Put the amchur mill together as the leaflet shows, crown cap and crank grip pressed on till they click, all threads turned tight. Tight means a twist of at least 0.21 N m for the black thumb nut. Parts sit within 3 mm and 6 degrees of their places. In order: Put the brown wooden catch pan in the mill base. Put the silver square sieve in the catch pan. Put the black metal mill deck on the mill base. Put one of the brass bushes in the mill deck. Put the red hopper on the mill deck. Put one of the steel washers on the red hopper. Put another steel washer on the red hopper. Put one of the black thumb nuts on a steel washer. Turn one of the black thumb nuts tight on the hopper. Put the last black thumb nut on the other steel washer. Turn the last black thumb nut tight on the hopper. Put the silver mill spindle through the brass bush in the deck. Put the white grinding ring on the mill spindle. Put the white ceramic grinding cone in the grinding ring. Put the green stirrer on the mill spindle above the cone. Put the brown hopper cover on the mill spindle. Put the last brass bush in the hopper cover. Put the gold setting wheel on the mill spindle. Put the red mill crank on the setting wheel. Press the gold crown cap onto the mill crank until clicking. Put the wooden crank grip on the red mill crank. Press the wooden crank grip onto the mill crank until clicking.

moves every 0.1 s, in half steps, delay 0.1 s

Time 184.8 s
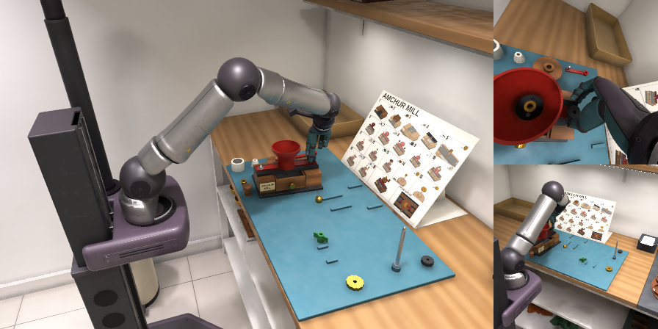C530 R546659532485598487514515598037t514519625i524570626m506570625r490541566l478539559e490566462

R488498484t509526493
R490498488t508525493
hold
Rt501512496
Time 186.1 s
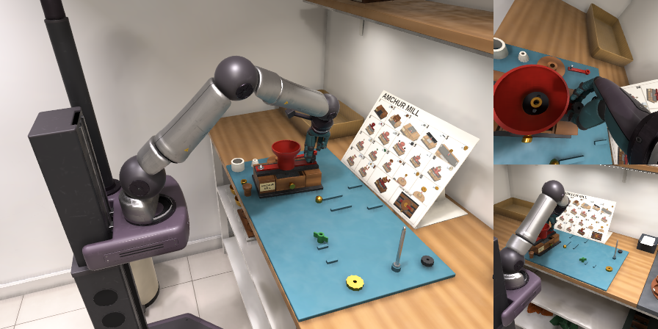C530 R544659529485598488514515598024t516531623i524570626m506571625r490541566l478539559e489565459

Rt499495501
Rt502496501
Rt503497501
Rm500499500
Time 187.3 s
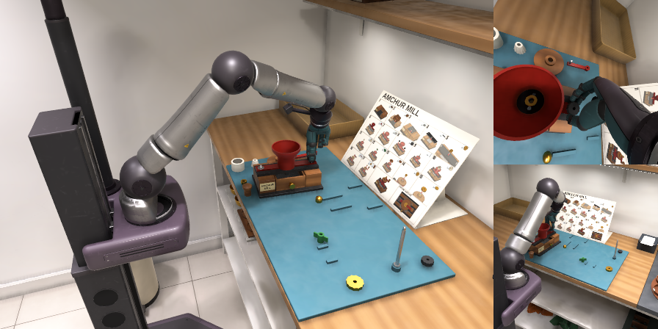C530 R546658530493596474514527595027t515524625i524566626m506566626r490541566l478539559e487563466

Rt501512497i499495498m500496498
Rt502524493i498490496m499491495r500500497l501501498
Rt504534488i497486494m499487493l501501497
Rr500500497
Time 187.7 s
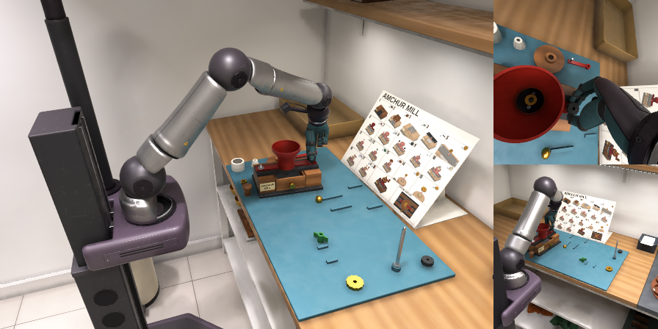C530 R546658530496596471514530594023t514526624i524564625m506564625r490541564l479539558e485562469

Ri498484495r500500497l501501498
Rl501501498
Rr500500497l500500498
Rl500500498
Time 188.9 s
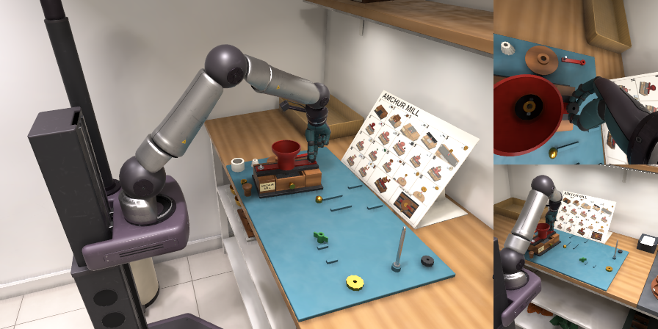C530 R546657530491596472531529590020t511528624i524563625m506563624r490542556l478541551e483561470

R502502496502566500500t510530489i498486495r500501500
R502504494502568500500t507525490i498487495m500486494
R500504494502570500500
R500504494500568500500t511526490i498487496m499485494
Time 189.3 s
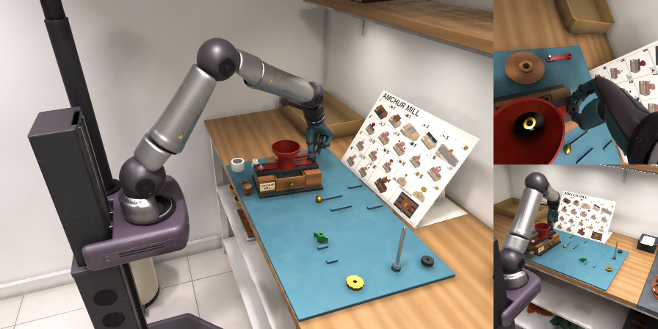C530 R546657531482596477560529575012t508534622i524559624m507563625r490543556l478541551e479558474

R500504492500558500500
R500504492500546500500t515526490i498490496
R498504490500534500500t517523492i498493497m499486494
R498504490500528500500t518519494i498496498m499488495l500501499
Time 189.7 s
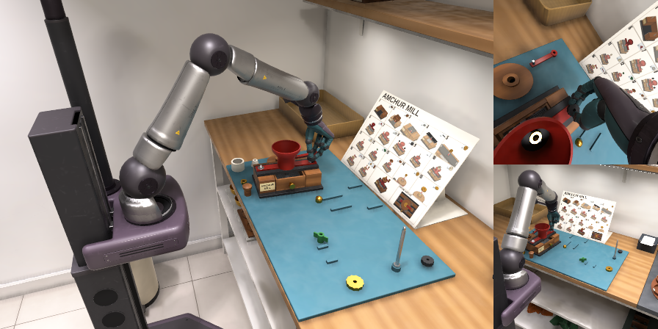C530 R547657531476596484579529554011t504534622i524556624m507563625r490543556l478541551e474556480

R498504490500526500500t518517496i498497499m499489496
R498504492500526500500t518515496i499497499m499490496
R498506490500526500500t517514496i499497499
R498506490500526500500t514513496i499498499
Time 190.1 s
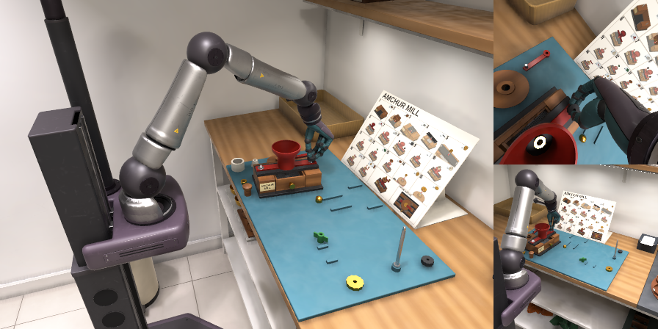C530 R547657531474596487585529544012t509534623i524558624m507565625r490543556l478542551e472556482

R498506490500526500500t513514496i499497499m498487495
R498506492498526500500t514517494i498495498m498485494
R496506492498526500500t514520493i498493498m499484494
R496506492500526500500t515521492i498492497
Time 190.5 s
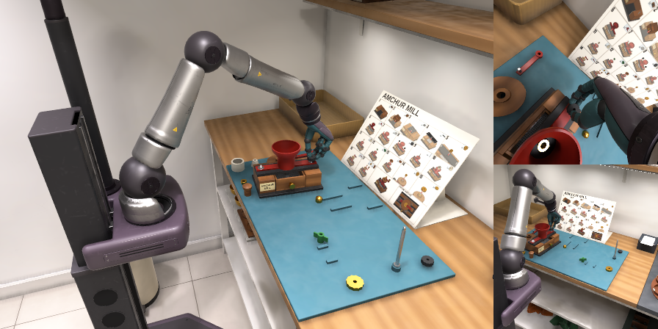C530 R547657531473596490590529533012t510534623i524558625m506564625r490543556l478542551e470555485

R496506492500536500500t507520493i498491497m500487495
R496506492500548502500m499485494
R496506490500550502500t508519494m499486495
R496506490500542502500t510517495i498494498m499487495
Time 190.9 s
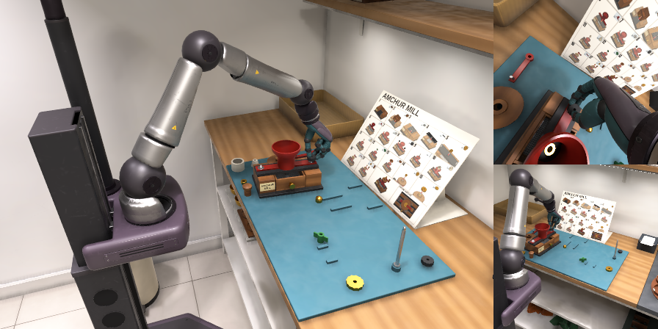C530 R547657531472596496595529515011t506535622i524557624m506565626r490543556l478542551e468556488

R496506488498534500500t513515496i498496498m500488496
R494506488498528500500t514512497i499497499m500488496
R494506490498526500500t515510498i499498499m499489497
R498498498500496500500t514510498
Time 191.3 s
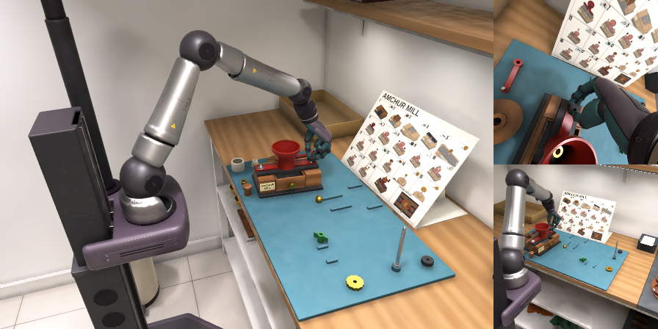C530 R547657531472596501596528499012t506535622i524557625m507565626r490543556l478542551e466556492

Ri498495499
Ri498494498
Rm500491496
hold
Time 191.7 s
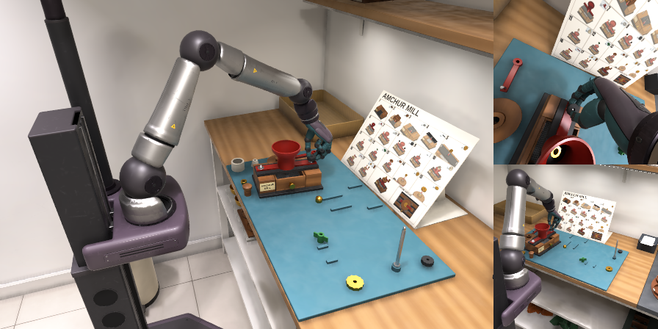C530 R547656530472596500596528502013t509533623i524559625m506563626r490543556l478542551e466556491

R498498498t510510497i499495498
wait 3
Rt507508498i499496499m500493497
Rt502503499i500499499m500497499
Rt500499500i500501500m500501500
Rt500497500i500503500m500503500
Rt500495500i500505500m500505500
Rt502490501i500509500m500507499r500500503l500499501
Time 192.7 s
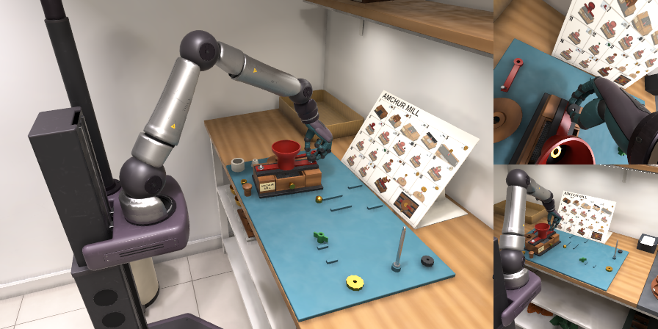C530 R547656531472596500596528502016t510532623i524561625m506566626r490543556l478542551e466556491

Rt503492501m500505499r500498506l501498505
Rt504496500m500502499r500499504l500498504
R498500496500496500500t503499500i500502500r500497504l501498506
R494504500500472500500m500499500r500498504
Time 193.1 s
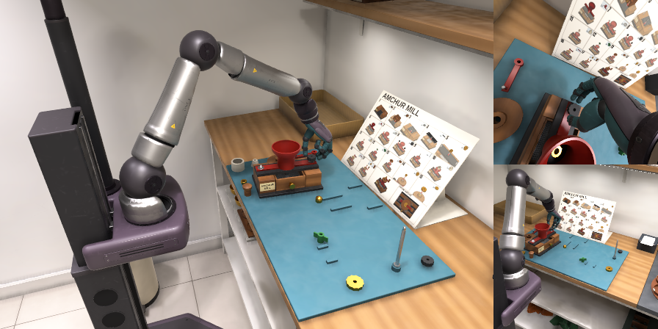C530 R547656531472596500596528502033t513523624i524569625m506572625r490542561l478540554e466556491

R490508502500442500500l501499504
R490508504502416500500
R492504502502404500500r500501502l500500501
R494500502502398500500
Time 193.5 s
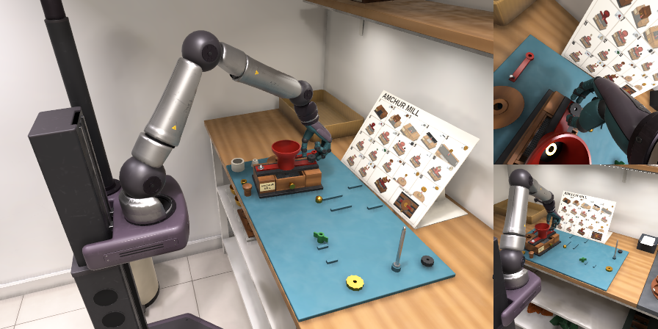C530 R546658531472596493593529524033t515523624i524570625m506571625r490540565l479539559e469556487

R496498502500396500500
R496498502500396500500
R496498500500396500500
R494498500502398500500
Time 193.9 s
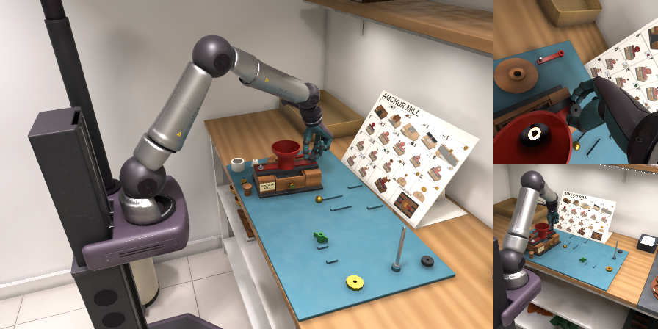C530 R546658531480596479566529569033t515523624i524570625m506571625r490541566l479539559e477557477

R496498500502400500500t500499500i500497500m500495500
R498498498502424500500t500501500m500497500
Rt500512498i499497499m500496498r500500498l500501499
Rt501523494i499493498m500493496r500500497l501500497
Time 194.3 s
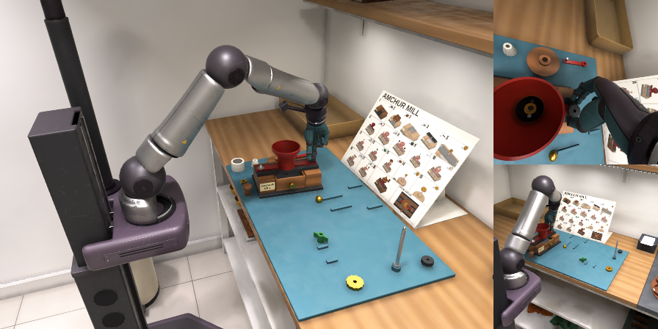C530 R546658531493596472522529593032t516521624i524568625m506567625r490541566l479539559e484562469

Rt502532490i498489497m500489495l501500497
Rt501529490r500500497l501500497
Rt501529490i499491498m499488496r500500497
Rl500500498
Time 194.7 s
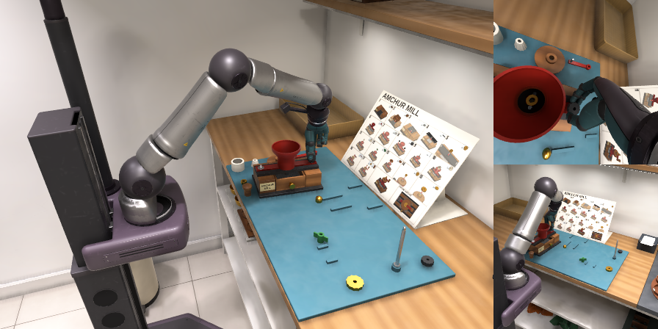C530 R546658530495596471514529595022t517527624i523562624m506564623r491540563l479539556e486563468

Rr499500497l500500498
Rt501530489l500500498
Ri499494498r500501497l500501498
Rl500501498
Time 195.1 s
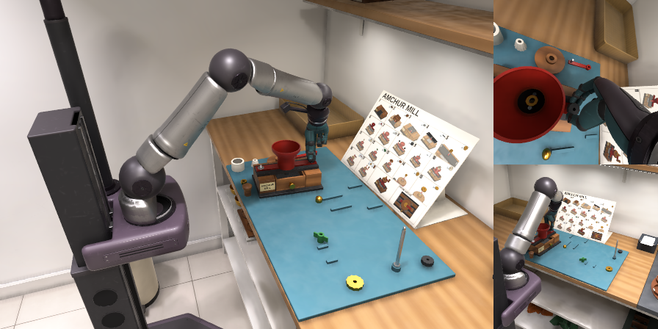C530 R546658530495596471513529595021t517526624i523561624m506563624r490540559l479539554e486563468

hold
Rr500501498l500501499
R500502504500512498500
R500502504500524498500
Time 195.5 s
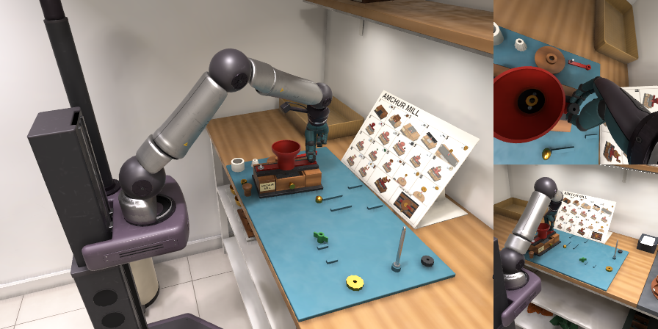C530 R546658530495596471513529595021t517527624i523561624m506563624r490542557l478541551e486563468

R500502502500538498500r499501499l500501499
R502502502502550500500
R502502502502558500500
R504502502502564500500
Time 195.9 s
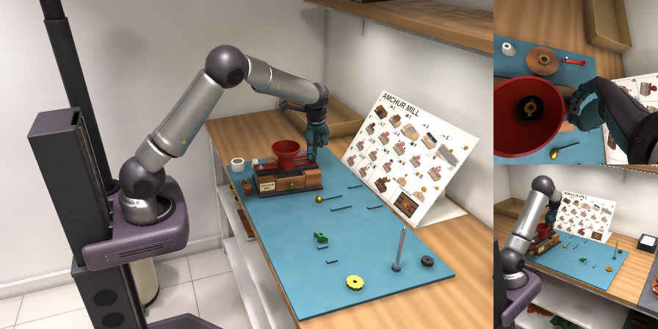C530 R546658530490596472531529590021t513526624i523560624m506564624r490543556l478542551e484561470

R504502500500568500500t507530489
R504502500500570500500
R504504498500570498500t511526492i499496499m500489496
R502506498500570498500t506522493i499492498m500488496l500500501
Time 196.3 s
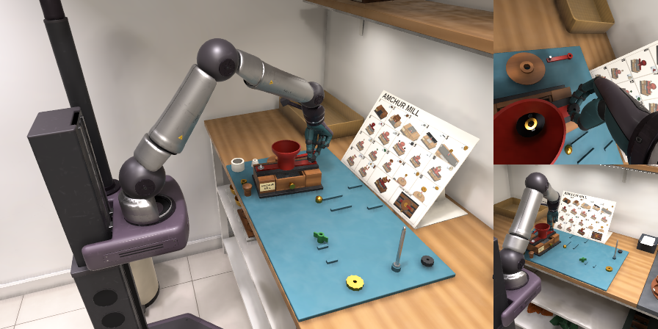C530 R546657531481595477560530574014t511533622i523560624m506564624r490543556l478542550e479558474

R500506496500570498500t507523492m500487496r500500501
R498506496500570500500t509525491i498491497m499486495
R498508494500570500500t511527490i498492497m499484494
R498508494500572500500t513528489i498492497m499483493r500501499
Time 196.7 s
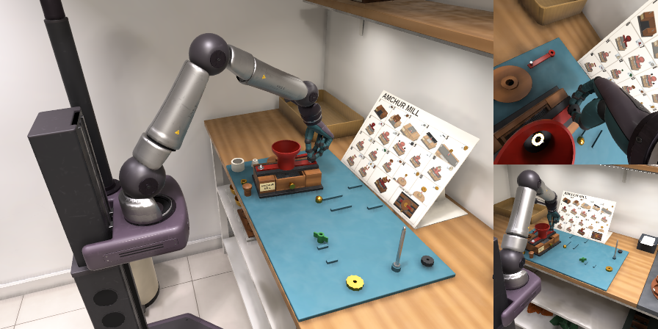C530 R546657531474596485582530548012t506534622i523557623m506564625r490543557l478542551e473556481

R496508492500572500500
R496508490500570500500t517526490i499495498m499484494
R496508490500560500500t518524491i500497499m498485494
R494508490500546500500t520521492i500499499l501500499
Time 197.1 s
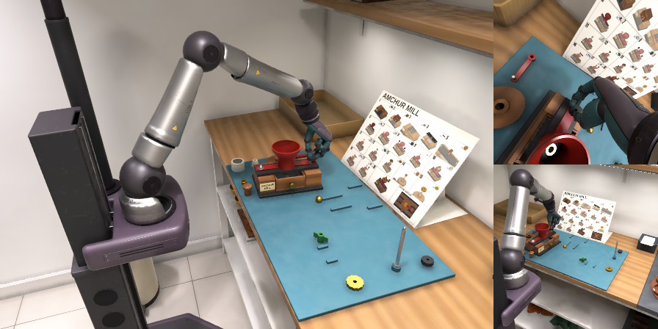C530 R547657532471596496594529516009t503536622i522554623m508565625r490543556l478542551e469556488

R498498498500490500500t520520493
Rt521520493m498484494
Rt521520493i499498500
hold
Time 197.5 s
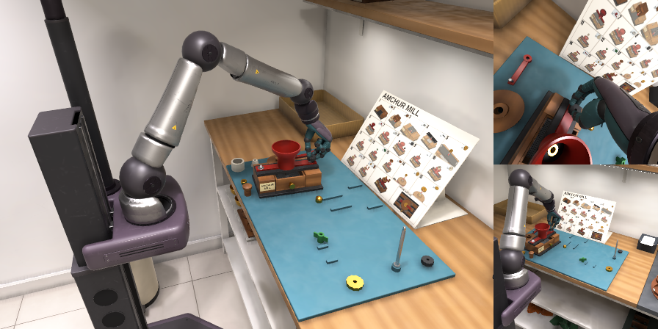C530 R547657531471596496594529516011t508535623i523556623m507565625r490543556l478542551e468556489

hold
Rt509514495i500498499m499489496
Rt502504499i500500499m500497499
Rt499499500i500502500m500502500
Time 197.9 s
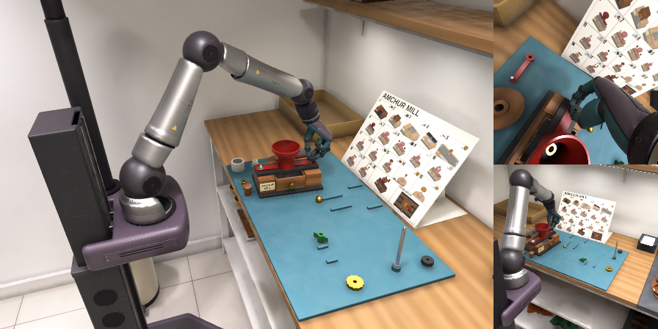C530 R547657531471596495594529518012t511534623i523556623m507565626r490543556l478542551e468556488

Rt500497500i500504500m500504500
Rt501491500i500508501m500506500r500499501l500500501
Rt504486501i501512501m499509499r500498504l500498504
Rt506485502i501510502m499504500l501497504
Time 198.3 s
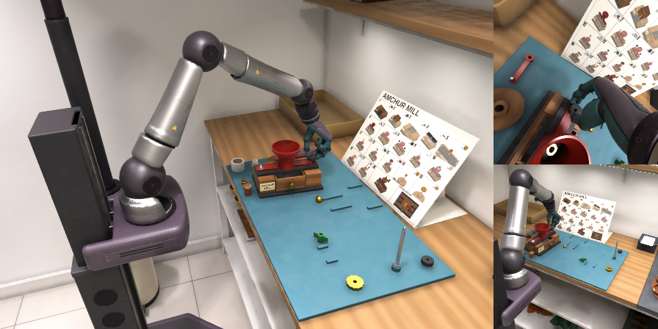C530 R547657532471596495594529517022t510529623i523563624m507570626r490543556l478542551e468556488

Rt505491501i501507501r500498506l500499504
Rt502499500m500498500r500500504l500500502
Rt500503500r500500504l500500502
Rr500500502
